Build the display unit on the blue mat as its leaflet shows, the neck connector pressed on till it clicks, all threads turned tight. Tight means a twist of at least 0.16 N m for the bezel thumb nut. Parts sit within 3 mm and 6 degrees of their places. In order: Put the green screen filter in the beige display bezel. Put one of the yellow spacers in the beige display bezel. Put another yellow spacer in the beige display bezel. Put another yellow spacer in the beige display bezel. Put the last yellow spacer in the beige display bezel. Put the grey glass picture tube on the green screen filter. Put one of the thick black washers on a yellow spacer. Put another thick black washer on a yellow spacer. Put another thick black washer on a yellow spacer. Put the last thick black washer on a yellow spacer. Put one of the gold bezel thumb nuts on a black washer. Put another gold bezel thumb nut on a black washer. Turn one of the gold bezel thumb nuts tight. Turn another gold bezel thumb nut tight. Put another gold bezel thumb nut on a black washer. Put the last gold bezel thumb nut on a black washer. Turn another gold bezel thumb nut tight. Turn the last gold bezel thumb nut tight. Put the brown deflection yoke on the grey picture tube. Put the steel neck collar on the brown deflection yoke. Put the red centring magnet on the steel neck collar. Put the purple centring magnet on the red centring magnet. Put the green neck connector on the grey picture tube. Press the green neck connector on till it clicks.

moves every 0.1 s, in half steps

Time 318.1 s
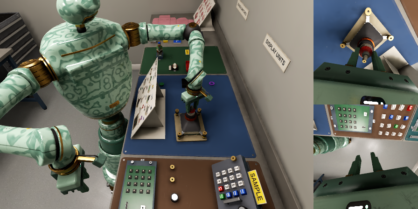C546 R438640303500600500522500403030e370591324 L537678408500600500413500451037e541606479

hold
hold
L500500500500500500510
L500500500500498500509
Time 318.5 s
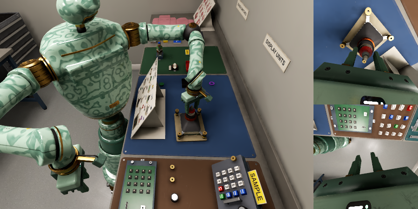C546 R438640303500600500522500403030e370591324 L537679408500600500413500451047e541606479

hold
hold
L498494501
L498480501
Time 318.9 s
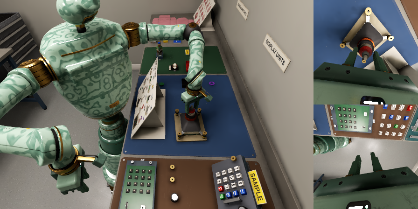C546 R438640303500600500522500403030e370591324 L537678408500600500413500450046e541606479

L501460502
L504440509
L512430521
L525456548500496500500
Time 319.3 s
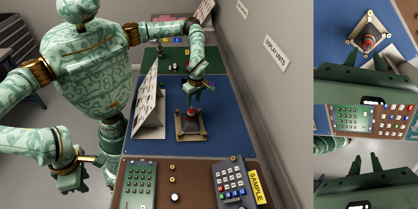C546 R438640303500600500522500403030e370591324 L539665411500600499413500450046e540600483

L539492574500494500500
L546516584500494500500
L545530583500494500500
L542538580503494501500
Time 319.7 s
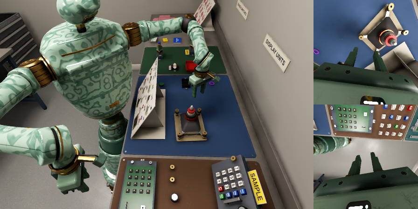C546 R438640303500600500522500403030e370591324 L549669429500600499416499446046e538603500

L542540580502492499500
L542540580500492500500
L542540580500494500500
L544542579500494500500
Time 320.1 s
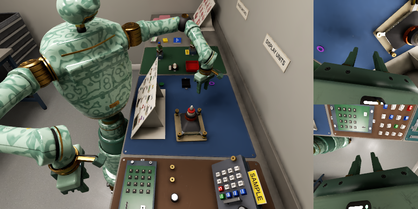C546 R438640303500600500522500403030e370591324 L557677445500600499419499442046e534607513

L543540577500494500503
L541540578502494499500
L542540580502492499500
L544540579500492500500
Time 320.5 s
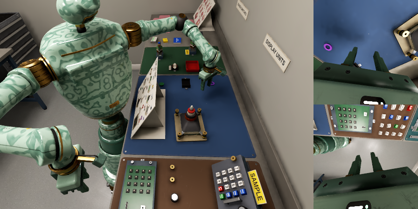C546 R438640303500600500522500403030e370591324 L569688464500600499422499437049e530608521

L543540577499494498500
L541540578499494498500
L542540580500494500500
L544540579500494500500
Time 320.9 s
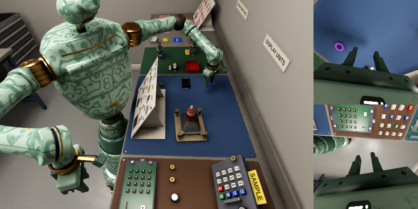C546 R438640303500600500522500403030e370591324 L578697482500600499425499434049e528609524

L542540575500494500500
L539538574500494500500
L538536571502494499500
L532530558501494497500
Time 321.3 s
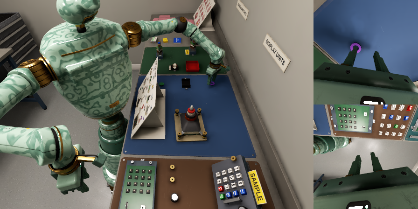C546 R438640303500600500522500403030e370591324 L586705496499600499428499431049e529612521

L526522545
L516514530
L509510520
L504504509
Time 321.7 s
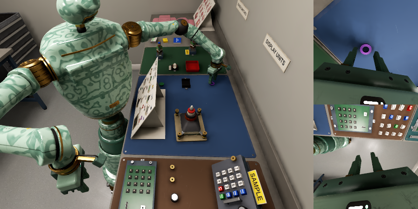C546 R438640303500600500522500403030e370591324 L591709504501600499429500430049e530615519

hold
hold
hold
L500500500
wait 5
L500498500
Le505496496
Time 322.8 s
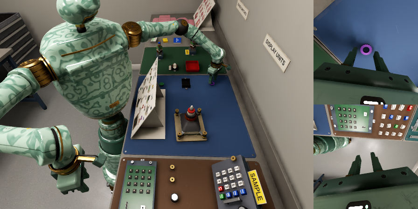C546 R438640303500600500522500403030e370591324 L591709503501600499429500430049e531615518

hold
hold
hold
L498512501
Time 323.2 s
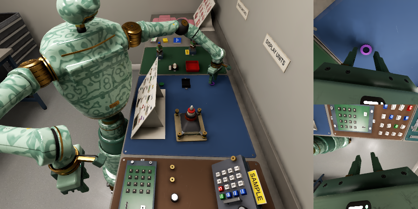C546 R438640303500600500522500403030e370591324 L591709503501600499429500430049e531614518

L497524499
L499524498
L500516500
L501506502
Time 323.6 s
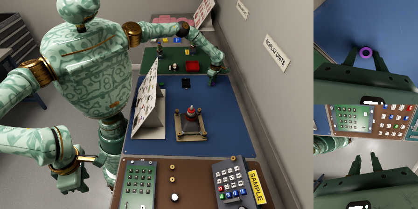C546 R438640303500600500522500403030e370591324 L591714503501600499429500430049e532617515

hold
hold
L500500500500500500483
hold
hold
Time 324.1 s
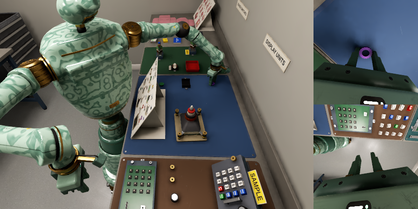C546 R438640303500600500522500403030e370591324 L591714503501600499429500430037e532617515

L498498501
hold
L498498501500500500493
L500500500500500500504
L500500500
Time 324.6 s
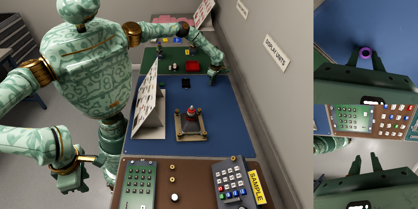C546 R438640303500600500522500403030e370591324 L591714503501600499429500430037e532617515

hold
hold
hold
L496480495
L491460486
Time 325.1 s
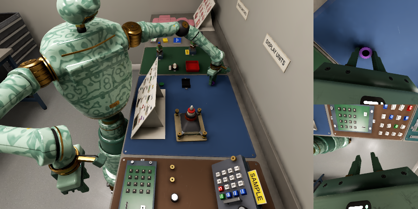C546 R438640303499600500522500403030e370591324 L591712503501600499429500430037e531616516

L479450465
L468448442
L460450428
L456452421500500500500
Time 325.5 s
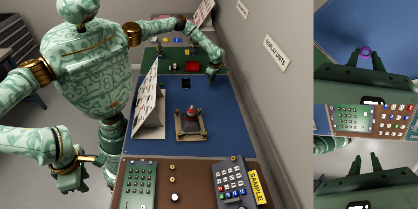C546 R438640303500600500522500403030e370591324 L583700489501600499429500430037e528610523

L455456419
L455458417
L454460416
L452460416
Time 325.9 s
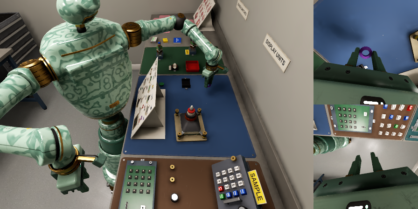C546 R438640303499600500522500403030e370591324 L573691471501600499429500430037e528609524

L452460416
L455460417
L455462419e521490466
L455460419e523486459
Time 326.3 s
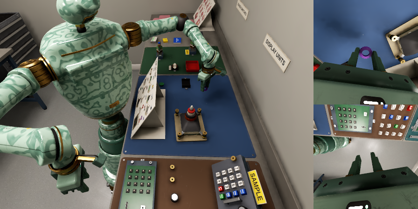C546 R438640303499600500522500403030e370591324 L563682453501600499429500430037e531608518

L455460417
L452462416
L453460418
L455460417
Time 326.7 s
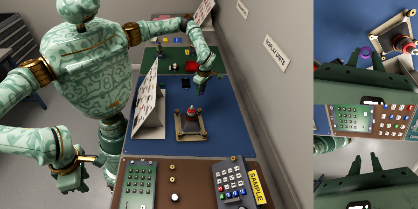C546 R438640303499600500522500403030e370591324 L552673435500600499429500430037e536605507

L454460416
L455462417
L455466419e513472428
L458474425e508476428
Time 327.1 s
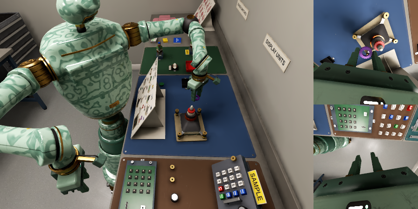C546 R438640303499600500522500403030e370591324 L542665417500600500429500430037e540601491

L463490436
L472506454
L484514475
L497516493
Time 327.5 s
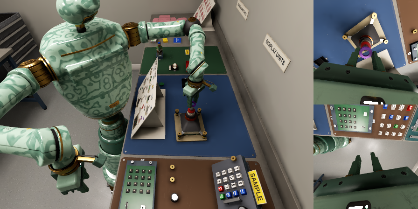C546 R438640303500600500522500403030e370591324 L537667408500600500429500430037e540600480

L501510502
hold
hold
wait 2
L500502500
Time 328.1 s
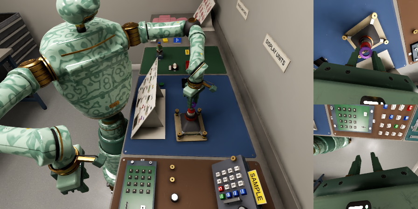C546 R438640303500600500522500403030e370591324 L537668408500600499429500430037e540601480

L498504501
L498510501
L498514501
L500518500
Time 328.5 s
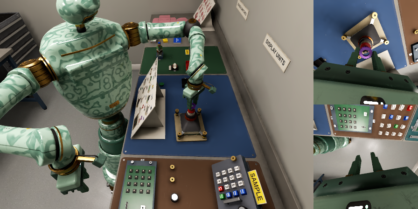C546 R438640303500600500522500403030e370591324 L537670408500600499429499430037e541602480

L500522500
L498526501
L498524501
L498518501
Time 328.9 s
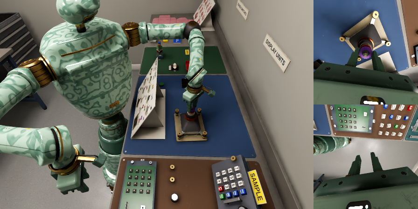C546 R438640303500600500522500403030e370591324 L537676408500600499429500430037e541604479

L500510500
L500504500
hold
hold
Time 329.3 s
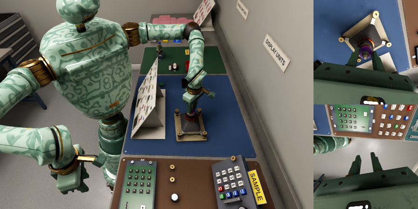C546 R438640303500600500522500403030e370591324 L537677408500600499429500430037e541605479

L498500501500500500510
L498500501500500500509
hold
L500500500
L501498502
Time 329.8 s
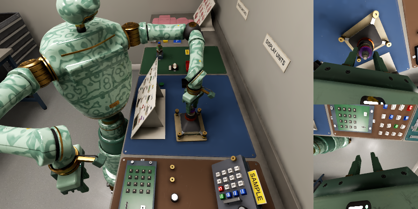C546 R438640303500600500522500403030e370591324 L537677408500600499429500430046e541605479

L501484502
L499468503
L495454509
L492448521
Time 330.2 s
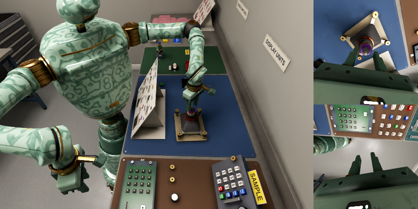C546 R438640303500600500522500403030e370591324 L537671409500600499429500430046e541602481

L486466540
L481492553
L483506552
L486510542
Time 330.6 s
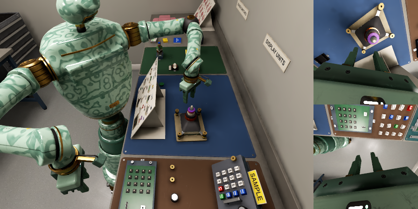C546 R438640303500600500522500403030e370591324 L534667417500600499429499430046e540601491

L489508529
L492504517
L497502508
hold
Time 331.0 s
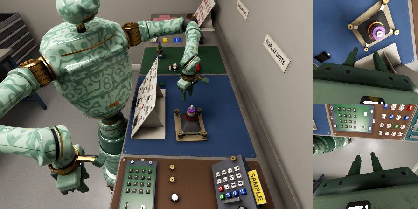C546 R438640303500600500522500403030e370591324 L532669423500600499429500430046e539602495

hold
hold
B499500504
B495498517
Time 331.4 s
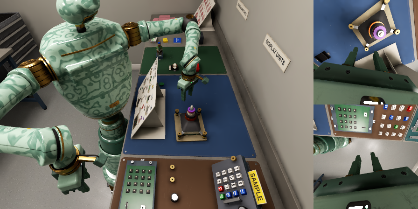C546 R439640303500600500523500403030e371591324 L532669424500600500430500429046e539602496

B490496535
B487494550
B485493558
B485493558
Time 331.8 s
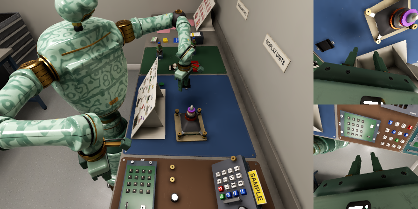C546 R456640312500600500538500408030e383591322 L529669446500600499442500419046e526602515

B487494551
B490496536
B495498518
hold
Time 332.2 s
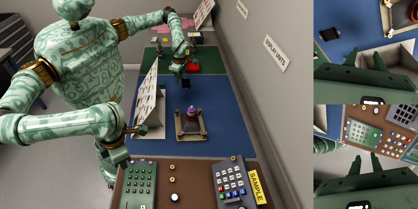C546 R464639319499600500546500411030e393591322 L525669459500600499449499414046e513602530

hold
hold
hold
L498478502500502498500
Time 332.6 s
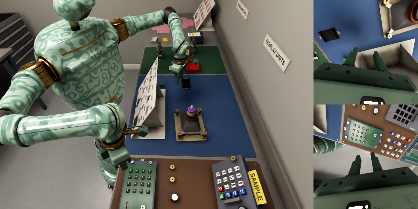C546 R464640318500600500546500411030e393591322 L525668458500600499449500414046e514602530

L500454502500506498500
L507428507498512498500
L514418520497518496500
L528432544497520494500
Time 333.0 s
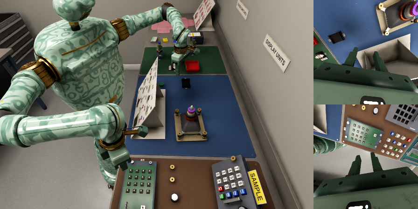C546 R464640318500600500546500411030e393591322 L527653461503600497440499420046e512597533

L541458566497522494500
L549494578497522496500
L551528580497522496500
L549548578495522495500
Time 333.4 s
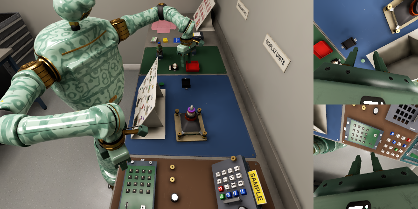C546 R464640318500600500546500411030e393591322 L537653476505600494429499430046e504601546

L547554577495522495500
L538558574495522495500
L528564574495522495500
L509570570495522497500
